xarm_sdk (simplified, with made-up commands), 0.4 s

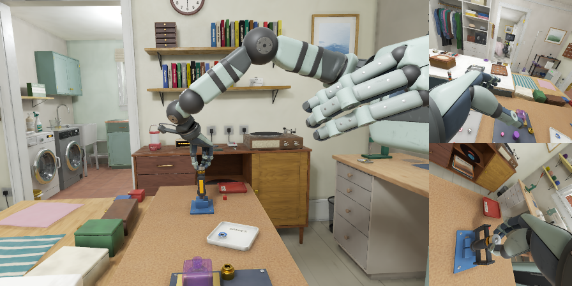R 498 -382 143, 1 0 -100, -78 -62 -1, 20, tips 13 22 105, 20 54 105, 5 55 105, -8 34 55. L 419 221 330, 29 -83 -48, -95 -30 -4, 81, tips 13 10 103, 18 -89 104, 3 -89 105, -11 -90 102. Base. Camera 593 450 338, -17 -98 -14, -99 17 -2
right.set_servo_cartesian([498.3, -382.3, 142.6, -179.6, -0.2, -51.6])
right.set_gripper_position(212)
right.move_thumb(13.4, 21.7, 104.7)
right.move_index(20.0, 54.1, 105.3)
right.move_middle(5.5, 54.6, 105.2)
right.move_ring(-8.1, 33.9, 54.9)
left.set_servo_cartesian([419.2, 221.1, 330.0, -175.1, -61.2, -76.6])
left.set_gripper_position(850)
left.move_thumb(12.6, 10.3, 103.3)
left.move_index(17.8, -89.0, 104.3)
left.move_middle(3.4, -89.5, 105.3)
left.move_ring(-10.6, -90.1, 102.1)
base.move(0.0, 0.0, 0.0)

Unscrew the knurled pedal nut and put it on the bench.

right.set_servo_cartesian([499.2, -382.7, 144.3, -179.5, -0.4, -2.6])
right.set_gripper_position(35)
right.move_thumb(13.0, 36.1, 100.3)
right.move_index(18.8, 46.6, 103.1)
right.move_middle(4.5, 47.5, 103.1)
right.move_ring(-8.1, 34.0, 50.8)
left.set_servo_cartesian([418.9, 220.9, 330.2, -174.9, -61.2, -76.7])
